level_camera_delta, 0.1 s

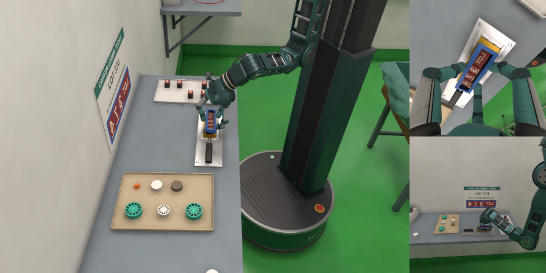R 33 807 920, -18 98 1, 98 18 -4, 49, tips 0 -34 153, 28 16 152, -28 16 152. Base. Camera 857, 0 70 72, 100 0 0

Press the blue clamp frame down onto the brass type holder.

R497501501500500500485t500507498i498496500m503495499 B500500500
